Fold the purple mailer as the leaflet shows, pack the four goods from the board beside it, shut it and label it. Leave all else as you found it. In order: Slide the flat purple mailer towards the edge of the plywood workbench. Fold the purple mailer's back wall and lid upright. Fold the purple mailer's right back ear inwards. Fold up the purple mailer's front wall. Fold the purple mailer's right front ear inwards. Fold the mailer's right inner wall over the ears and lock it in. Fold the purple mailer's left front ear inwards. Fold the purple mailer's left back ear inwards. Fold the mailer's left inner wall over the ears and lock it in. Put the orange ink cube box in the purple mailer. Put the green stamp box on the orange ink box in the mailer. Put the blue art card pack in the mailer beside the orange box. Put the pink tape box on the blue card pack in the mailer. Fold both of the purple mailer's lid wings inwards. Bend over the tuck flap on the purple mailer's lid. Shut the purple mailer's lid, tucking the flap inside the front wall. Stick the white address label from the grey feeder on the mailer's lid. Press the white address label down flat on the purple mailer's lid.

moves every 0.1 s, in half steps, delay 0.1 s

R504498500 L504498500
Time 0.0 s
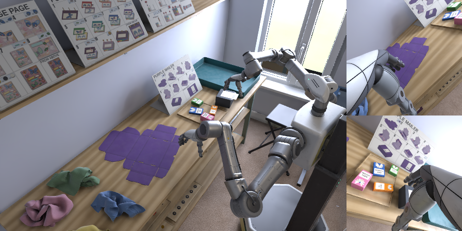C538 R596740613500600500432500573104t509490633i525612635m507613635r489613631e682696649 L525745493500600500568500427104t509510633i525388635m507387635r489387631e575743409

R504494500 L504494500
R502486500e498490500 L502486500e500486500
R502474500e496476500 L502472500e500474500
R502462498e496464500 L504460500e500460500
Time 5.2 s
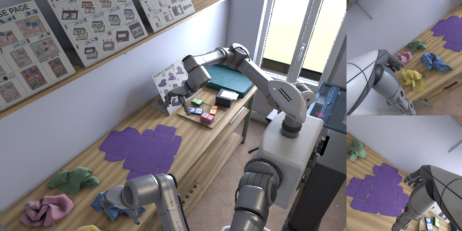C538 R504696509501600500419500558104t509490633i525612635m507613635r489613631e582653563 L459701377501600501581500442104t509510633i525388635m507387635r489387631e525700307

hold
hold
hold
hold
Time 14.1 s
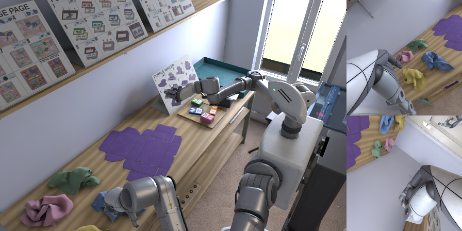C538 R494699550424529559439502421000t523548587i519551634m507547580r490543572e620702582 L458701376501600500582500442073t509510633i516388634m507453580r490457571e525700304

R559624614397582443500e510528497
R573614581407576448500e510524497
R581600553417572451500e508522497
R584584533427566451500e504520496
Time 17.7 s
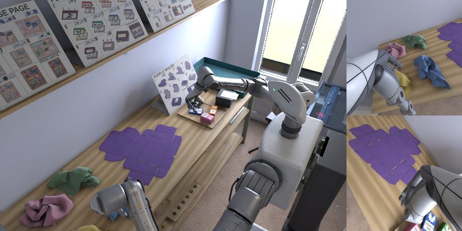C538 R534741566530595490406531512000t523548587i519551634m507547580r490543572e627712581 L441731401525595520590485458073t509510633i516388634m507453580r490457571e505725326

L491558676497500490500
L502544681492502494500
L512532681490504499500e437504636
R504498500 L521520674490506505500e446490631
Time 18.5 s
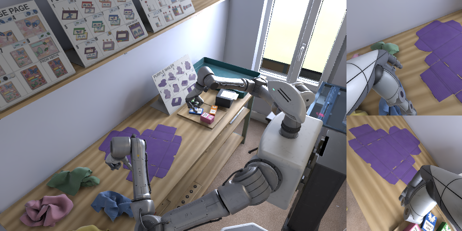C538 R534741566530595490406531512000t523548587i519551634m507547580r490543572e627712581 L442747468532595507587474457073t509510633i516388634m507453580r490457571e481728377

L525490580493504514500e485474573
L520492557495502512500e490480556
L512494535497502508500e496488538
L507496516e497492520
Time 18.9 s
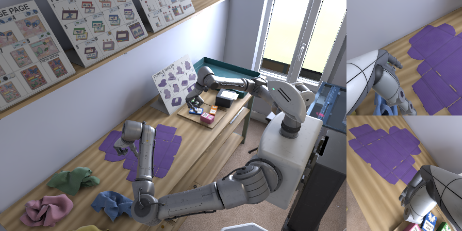C538 R534741566530595490406531512000t523548587i519551634m507547580r490543572e627712581 L446746485523597500587479456073t509510633i516388634m507453580r490457571e477722392

L504496504500500502500e499498510
L502498498
hold
hold
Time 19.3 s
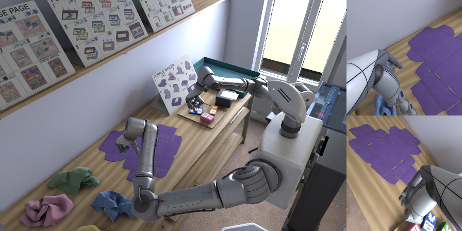C538 R534741566530595490406531512000t523548587i519551634m507547580r490543572e627712581 L447746487521598499588481456073t509510633i516388634m507453580r490457571e477722394

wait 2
L502496496
hold
L502496496
hold
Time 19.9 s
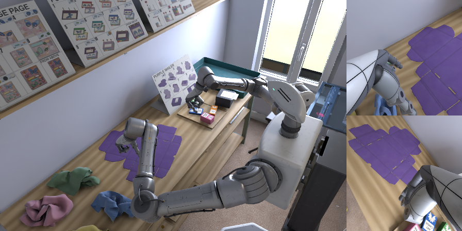C538 R534741566530595490406531512000t523548587i519551634m507547580r490543572e627712581 L447745487521598499588481456073t509510633i516388634m507453580r490457571e477722393

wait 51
R457510513501500512500 L502518496
R414524529502500524500 L502536496500502498500
R389534537502502528500 L500548496
R387536539504502530500 L500546496
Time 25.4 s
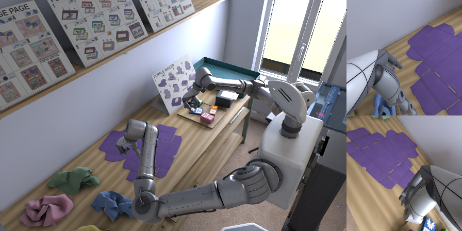C538 R526744569523597490404524512000t523548587i519551634m507547580r490543572e623715580 L447749487521598499587480455073t509510633i516388634m507453580r490457571e477723393

R389534537506502532500 L504542494
R391534537506500534500 L504540496
R389534537506500534500 L504540496
R389536537506502532500 L502540498500502500500
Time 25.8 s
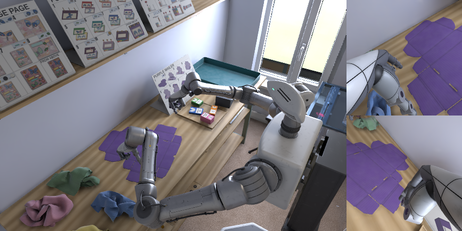C538 R499752578500600492401501512000t523548587i519551634m507547580r490543572e608724573 L447759486522598499587480455073t509510633i516388634m507453580r490457571e480729391

R391536537508502533500 L502538496
R396542535508502533500 L500536496500500500500
R414556529506502528500 L502534498
R436572522505502522500 L504534498
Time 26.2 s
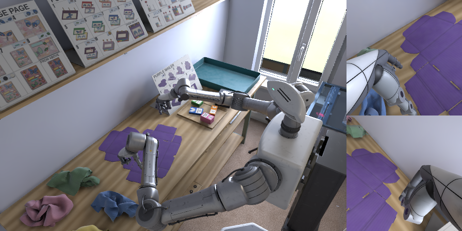C538 R479759585482598494402483513000t523548587i519551634m507547580r490543572e598728567 L447766486522598498587480454073t509510633i516388634m507453580r490457571e481732390

R465584512503502514500 L504532500
R486582505 L502530498
R498554500 L502520498
hold
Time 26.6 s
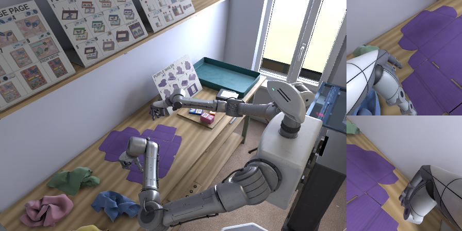C538 R469775588473596495404474513000t523548587i519551634m507547580r490543572e590734560 L448774486522597498587479454073t509510633i516388634m507453580r490457571e483735390

hold
hold
hold
hold
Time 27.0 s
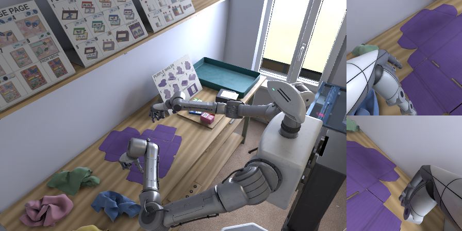C538 R469778588472596496405473513000t523548587i519551634m507547580r490543572e590735559 L448775486522598498587480454073t509510633i516388634m507453580r490457571e483736390

R500498498
hold
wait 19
R500520498 L502522500
R496542500502498502500 L502544502500498500500
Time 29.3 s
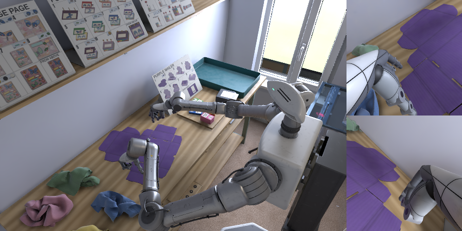C538 R469778588472596496405473513000t523548587i519551634m507547580r490543572e590735559 L448775486522598498587480454073t509510633i516388634m507453580r490457571e483736390

R496548500 L504548500e510516507
R498536500 L504536500
R504524498 L504526498
R506514496 L506518498
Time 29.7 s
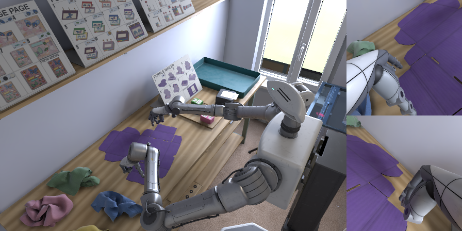C538 R467787588472596496405472512000t523548587i519551634m507547580r490543572e587736556 L448783486522597498587479455073t509510633i516388634m507453580r490457571e485739390

R506508496 L504508498
hold
Ri500499500
hold
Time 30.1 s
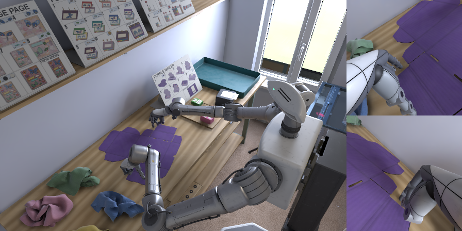C538 R468789588471596497405472512000t523548587i519552634m507547580r490543572e587737555 L448786486522598499587480455074t509510633i517387634m507453580r490457571e486740390

Ri500499500
R502500498
R504500498i500501500 L504500498498500498500
R512502495 L510500497498500496500
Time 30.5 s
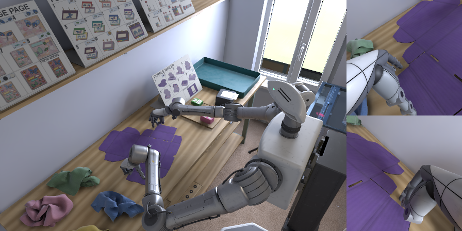C538 R468789588471596497405472512000t523548587i519551634m507547580r490543572e587737555 L448786486522598499587480455074t509510633i517388634m507453580r490457571e486740390

R523504489i500499500 L518500493496500494500i500501500
R535504484500502498500i501496499 L525498488495502492500i500503501
R545504479499504492500 L525498484495504492500i500505501
R554504471497506484500i501496499 L527498480495506490500i500507502
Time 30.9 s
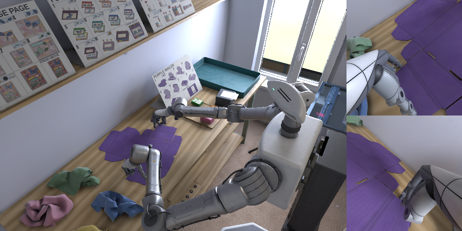C538 R472789586472596497405472513000t523548587i518554635m507547580r490543572e592740556 L451785485525597497586476455075t509510633i516385633m507453580r490457571e486740389

R558504468496508474500i500497499 L530496476493508488500i500509502
R560504466494508470500e525498516 L532496474493510488500i500510503
R562506464492508467500i500496499 L532498474493510488500i500510503
R564506464492508467500i501495498 L532498476493510488500i500509503
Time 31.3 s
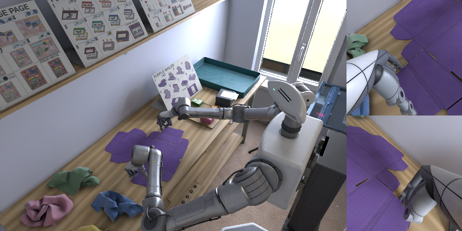C538 R486788579490599495402491520000t523548587i518554635m507547580r490543572e602743560 L458784479531595491581469450071t509510633i516392635m507453580r490457571e486739385

R564508464492510465500 L534498476493510488500i500509502
R562510464492510465500i501495498 L536500474493508492500i501508502
R562508464490508467500i500499500 L536502472496508496500
R564508464490508467500 L536502472498510498500i501503500
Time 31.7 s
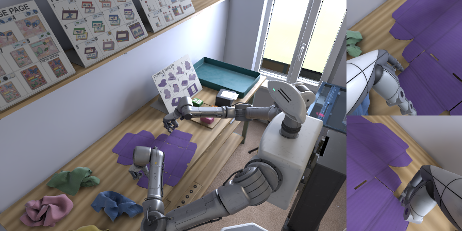C538 R498789572511599490404513526000t523548587i519548633m507547580r490543572e605742562 L464783474534593487577464447068t509510633i517398637m507453580r490457571e486739381

R566508464490508469500 L538502474498510496500i500501500
R567508462492508475500 L538502474496510496500
R567508462495508484500 L538502474498510498500i500499500e501496478
R569506462499510492500i499502501 L538504474498510498500
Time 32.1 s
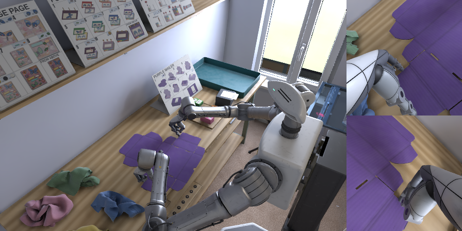C538 R511789565525596484409529531000t522547587i519547633m507547580r490543572e610743563 L471783469534593484573464442069t509510633i517397636m507453580r490457571e487739375

R571506460498510496500i499503501 L538502474498510498500i500501500
R571506460498508498500i499503501 L540502474498510498500i500501500
R565508462498508498500 L536502476498508498500i500501500
R552508469498506498500i499504501 L527502482498506496500
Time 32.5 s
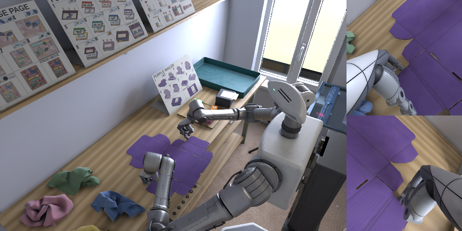C538 R524789557524595482411529536000t522547587i519548633m507547580r490543572e622747563 L478783464532593482569464437070t509510633i517396636m507453580r490457571e489740369

R537506478498504496500 L519502489498504496500
R521502489 L512498495
R508494497i498507502 L506492498498502500500
R498470502i498508503 L502472504498504500500i500503501
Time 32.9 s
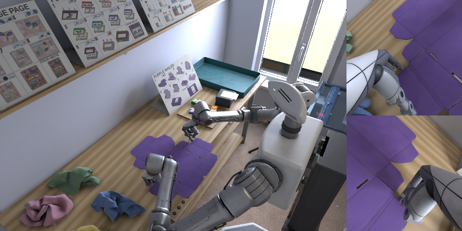C538 R528789555525595481413530538000t522547587i519548633m507547580r490543572e626748563 L480783463533593482568463436070t509510633i516396636m507453580r490457571e489740368

R485448509498500504500i499506502 L505458512500508506500i500497500
R465444520491502521500i500501500 L530470526503524520500i500492498
R446458529483502539500i500498499 L562492538506540532500i500492498
R432478536477500553500i500498499 L577504545508548539500
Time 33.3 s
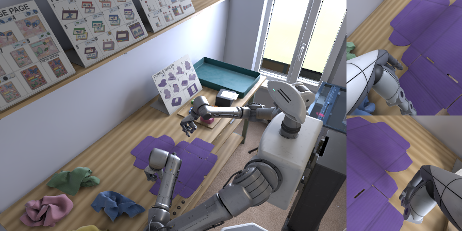C538 R523780557517596477410524537000t522548587i518553635m507547580r490543572e624746564 L483778467522595479563470428071t509510633i516392636m507453580r490457571e487738370

R425492537474500560500i500499500 L579508545509550541500
R423500537472502562500 L577512543509550541500
R430500536476504559500i500499500 L577512543507550541500
R456500523485504539500 L577512543507550541500
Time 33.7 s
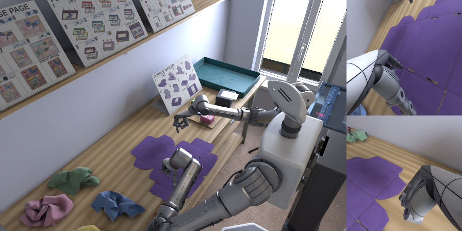C538 R506778564480589460407494535000t523548587i518552635m507547580r490543572e626751560 L498780476486598483540490409073t509510633i516388634m507453580r490457571e489743377

L576512541510550539500
L576514539510550539500
L568512534508546537500e510514531
R500498498500500502500 L543508521505528522500e503504520
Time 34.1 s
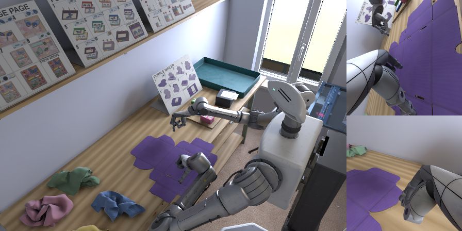C538 R502778566469584456408485537000t523548587i519552634m507547580r490543572e625755557 L512782486456590499506502400073t509510633i516388634m507453580r490457571e493749384

hold
hold
hold
hold
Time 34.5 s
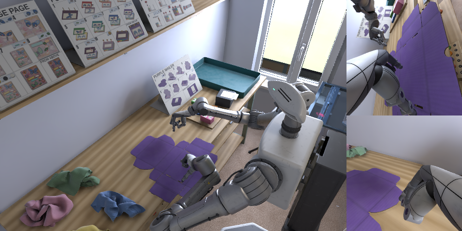C538 R502778566468584456408485537000t523548587i519552634m507547580r490543572e625755557 L515783488450587504498504400073t509510633i516388634m507453580r490457571e493750387

hold
R498498500 L498498500 B499500500
R494498502 L494498502 B497500500
R490498503 L490498503 B494500500
R486496505 L488498507 B492499500
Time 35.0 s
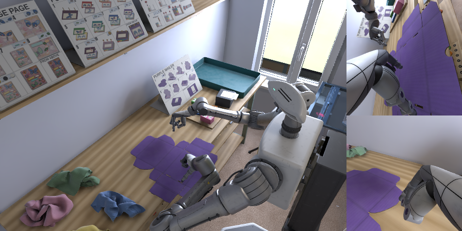C538 R501778566468584456408485537000t523548587i519552634m507547580r490543572e625754557 L514783488450587504498503400073t509510633i516388634m507453580r490457571e493749386

R482498507 L483498509 B489499500
R479498511 L479498511 B487499499
R475498512 L475500512 B486499499
R473496512 L473498512 B485498499
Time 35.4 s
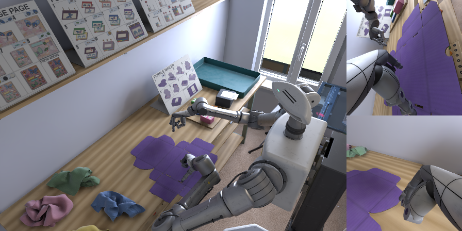C538 R501778566468584456408485537000t523548587i519552634m507547580r490543572e625753555 L514783488450587504498503400073t509510633i516388634m507453580r490457571e496748385

R471498514 L471498514 B484498500
R475498514 L473498514 B484499499
R475496512 L475498512 B485499499
R477498511 L477498511 B487499499
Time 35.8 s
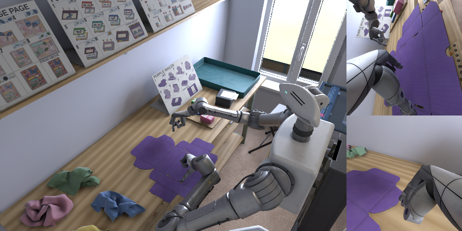C538 R501778566468584456408485537000t523548587i519551634m507547580r490543572e624751553 L514783488451587504498503400073t509510633i516388634m507453580r490457571e499746383

R479498509 L481498509 B489499500
R485500509 L484500507 B491499500
R490498505 L490500505 B493499500
R496496502 L496498502
